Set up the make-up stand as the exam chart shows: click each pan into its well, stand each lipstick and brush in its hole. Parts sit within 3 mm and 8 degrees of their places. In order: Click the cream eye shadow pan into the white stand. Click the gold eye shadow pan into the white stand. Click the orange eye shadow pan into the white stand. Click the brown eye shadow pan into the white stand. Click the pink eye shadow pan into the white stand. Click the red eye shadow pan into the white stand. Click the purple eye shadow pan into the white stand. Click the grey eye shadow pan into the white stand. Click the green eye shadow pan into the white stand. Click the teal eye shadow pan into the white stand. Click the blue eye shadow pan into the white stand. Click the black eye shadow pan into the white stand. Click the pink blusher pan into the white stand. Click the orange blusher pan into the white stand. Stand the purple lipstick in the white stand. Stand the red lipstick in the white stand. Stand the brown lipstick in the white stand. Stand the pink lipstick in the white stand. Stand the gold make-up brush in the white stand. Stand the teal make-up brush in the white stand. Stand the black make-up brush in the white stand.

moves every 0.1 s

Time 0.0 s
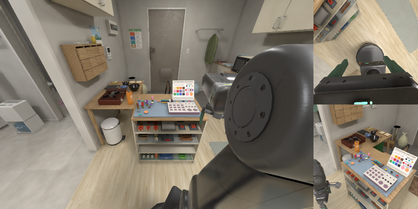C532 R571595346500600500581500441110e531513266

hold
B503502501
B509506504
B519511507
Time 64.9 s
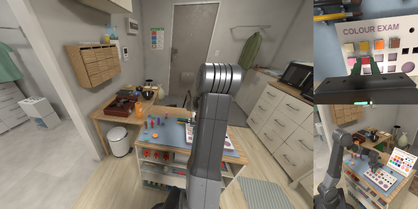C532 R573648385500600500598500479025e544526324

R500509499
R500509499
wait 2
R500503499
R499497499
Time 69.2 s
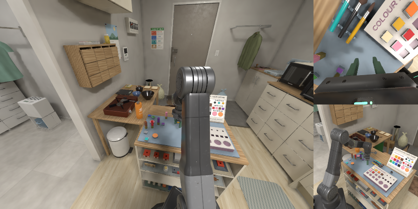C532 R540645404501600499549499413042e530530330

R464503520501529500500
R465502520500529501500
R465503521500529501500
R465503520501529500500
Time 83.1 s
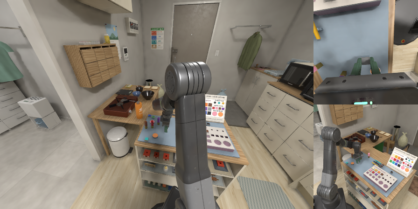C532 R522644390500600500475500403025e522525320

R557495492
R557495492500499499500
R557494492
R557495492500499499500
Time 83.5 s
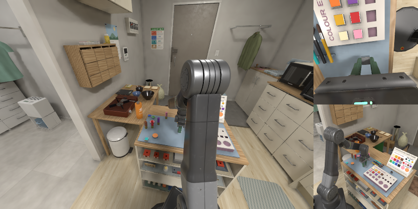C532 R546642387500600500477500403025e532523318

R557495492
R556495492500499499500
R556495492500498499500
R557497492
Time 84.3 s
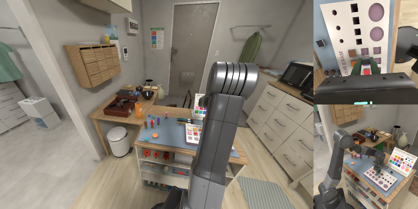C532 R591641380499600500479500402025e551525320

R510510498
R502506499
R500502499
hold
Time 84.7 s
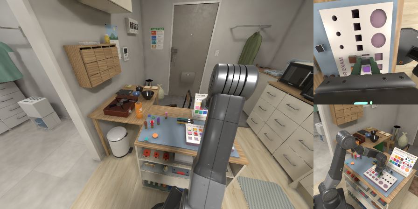C532 R594644380500600500480500402025e553527321

hold
R499502500
R499506500
R499508499
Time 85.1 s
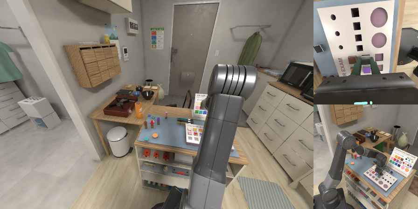C532 R593646380500600500480500402025e553527322

R499507499500500499500
R500507499
R500507499
R500507499
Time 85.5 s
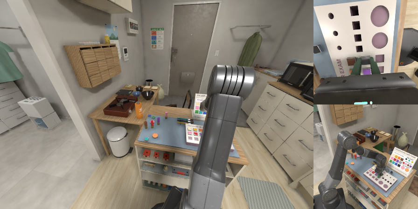C532 R594648381501600500480500402025e554528324

R500509499
R500509499
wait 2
R500503499
R500497499
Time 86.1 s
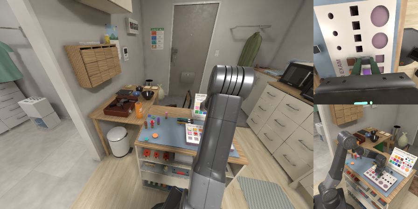C532 R594648380500600500480500402025e554528324

R500496499
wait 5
R500497499
hold
R500498499
hold
hold
R500498499500500500510
R500498499500500500506
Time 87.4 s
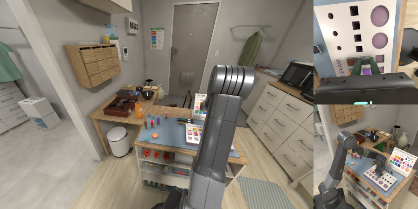C532 R593648380500600500480500402025e553528323

hold
hold
hold
hold
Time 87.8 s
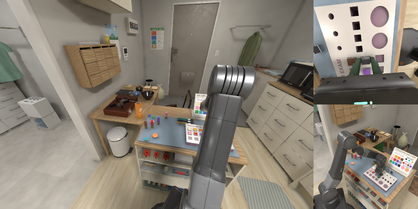C532 R593648380500600500480500402031e553528323

hold
hold
R499499499
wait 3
R500494499
R498489500
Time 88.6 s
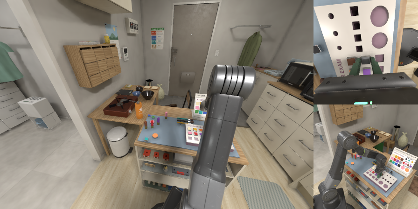C532 R593647380500600500480500402031e553528323

R489487506500499500500
R478489513500497500500
R466493520500492500500
R459496524500487500503
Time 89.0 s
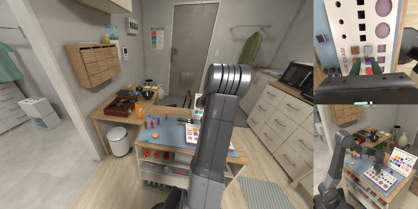C532 R585643386500600500485500401031e548527323

R455499527500484500500
R455500527500484500500
R455501527500484501500
R455501527500484501500
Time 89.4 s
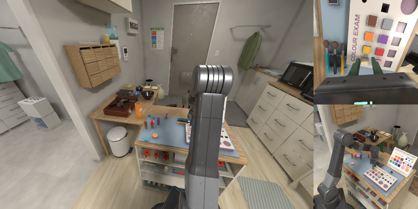C532 R566643398501600499509499400034e540529328

R454501527500484501500
R454501526501484500500
R455501526501484500500
R456502526500483501500
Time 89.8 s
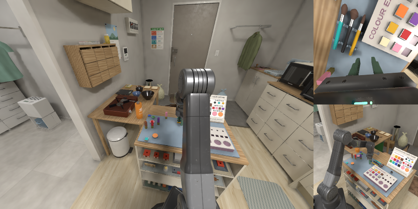C532 R546644410501600500533499406034e532533335

R456502527500483501500
R455501527501484501500
R455501526501484500500
R455501526500484500500
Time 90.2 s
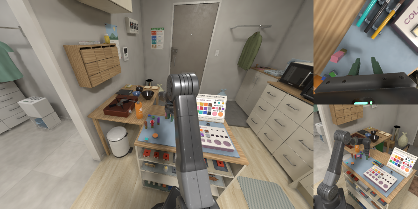C532 R527645422501600500555500417034e523539342

R455501527500484501500
R455501527500484501500
R456502526501484500500
R457503526501485500500
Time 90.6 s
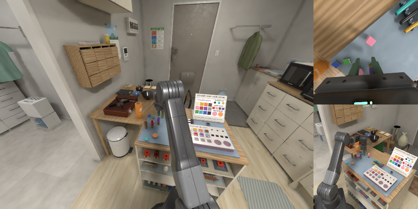C532 R508646434501600500573499432034e513549350

R462503523500489501500
R469504518500493501500
R481506510
R491506504501499500500
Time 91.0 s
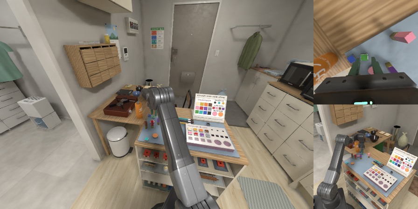C532 R495648442500600499581499441034e506558356

R498504501
hold
hold
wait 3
R501498499
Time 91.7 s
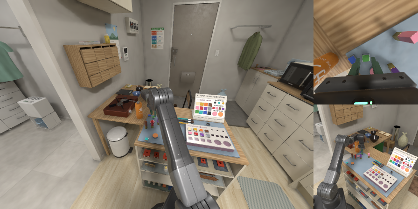C532 R494650443500600500581500441034e506559356

hold
hold
hold
R500504498
R500508497
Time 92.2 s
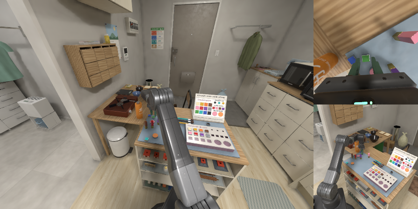C532 R494651443500600500581500441034e506559356

R499510498
R500509498
R500507499
R500504499
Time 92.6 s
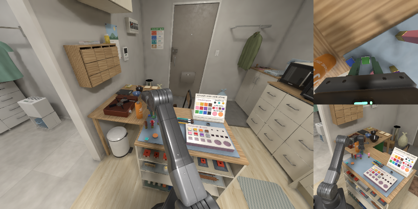C532 R494655442500600500581500441034e505560357

hold
hold
R501499499500500500466
hold
hold
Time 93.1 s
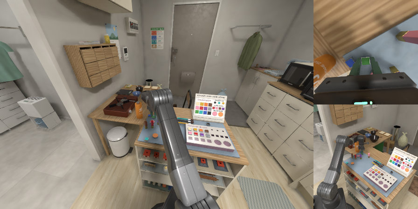C532 R494655442500600500581500441025e505561357

hold
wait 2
R500493499
R500486498
R501475497500499500500
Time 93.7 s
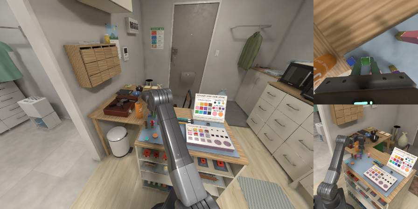C532 R494652442500600500581500441025e505560357

R504466495500497500500
R511459488500496500500
R519458481500495500500
R527466473500494500500
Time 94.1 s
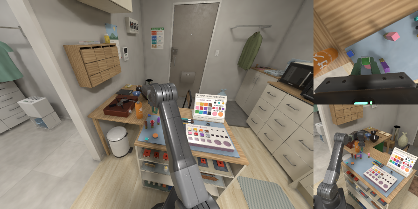C532 R498637438500600500584500446025e509550350

R533477467500493500500
R536488463500493500500
R538496462500494500500
R538503462499494500500
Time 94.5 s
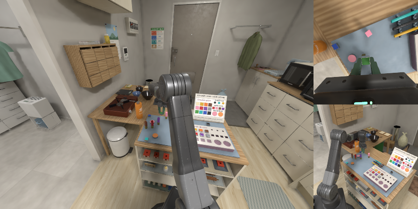C532 R513631423500600501589500455025e518536337

R537506462499494500500
R537507462500494499500
R538507462500494499500
R538507462500494500500
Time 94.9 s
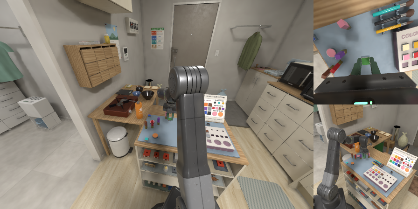C532 R529634407500600500593500463025e525528327

R538507463500493500500
R538507463500493500500
R537507462499494500500
R537508462500494499500
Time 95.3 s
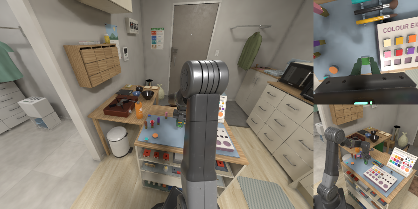C532 R545638391499600500596501472025e532523318

R536508464500494499500
R532508468500496500500
R526509474499497500500
R517509484
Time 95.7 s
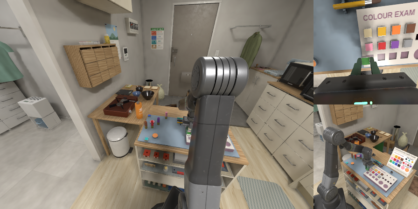C532 R558642378499600500598501479025e537521313

R508508492
hold
R500501498
hold
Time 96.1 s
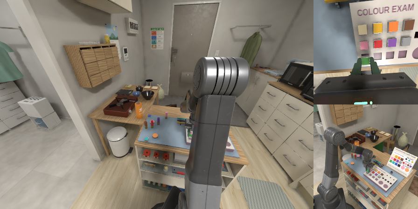C532 R561644376500600499598500480025e538521313

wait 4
R499500500
hold
hold
hold
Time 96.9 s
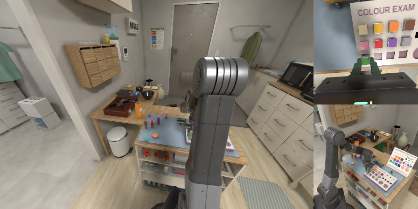C532 R560644376500600499598500480025e538521314

R501503499501500500500
R501506499
R500508500
R500508500
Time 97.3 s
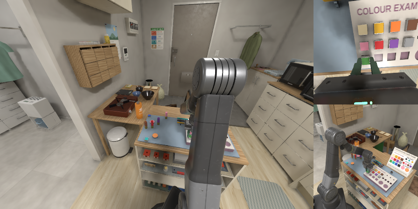C532 R560647376500600500598500480025e538522315

R500508499
R500507499
R500507499
R500509499
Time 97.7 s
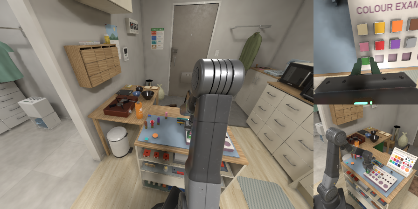C532 R561648376500600500598500480025e538523317

R500509499
hold
R500509499500500500500
hold
R500508499
R500503499
R500497499
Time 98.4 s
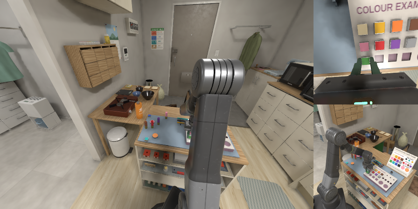C532 R561648376500600501598500480025e538522317

R500496499
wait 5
R500497499
hold
hold
R500498499500500500510
R500498499500500500506
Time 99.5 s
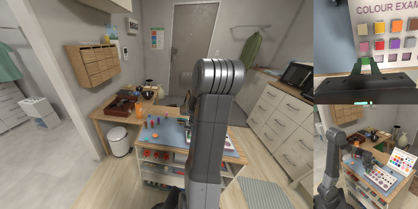C532 R560648376500600500598500480025e538522316

hold
R500498499
hold
hold
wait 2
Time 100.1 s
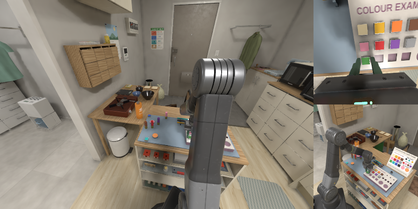C532 R560648376500600500598500480031e538522316

R500494499
R497488499
R485487500
R472491500
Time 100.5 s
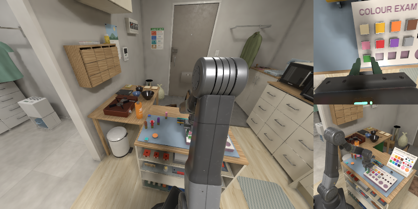C532 R558644376500600500598500480031e536521313

R458495501
R449498501500500500511
R444500501
R443501501500499501500
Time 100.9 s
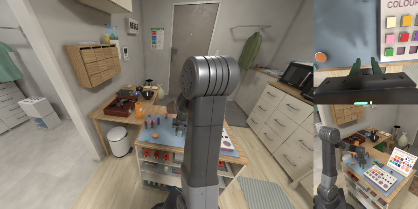C532 R537643377501600500598499480039e529520311

R443503501
R443503501
R443503501
R443503501
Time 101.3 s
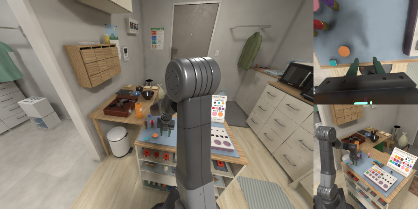C532 R513644378501600500598499480042e520521312

R443504502
R445505502
R451505501500499501500
R460506501
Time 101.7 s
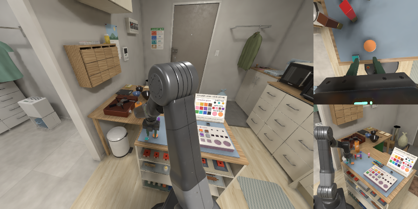C532 R490646379501600500598500481042e509524314

R475507501
R488507500
R497504500
hold
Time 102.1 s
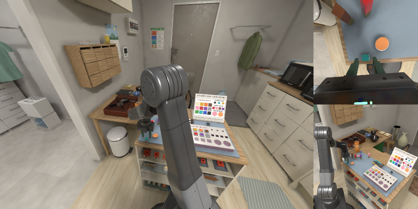C532 R483649379500600500598500481042e505526316

R500500500
R500500499
hold
R500504499
R500509499
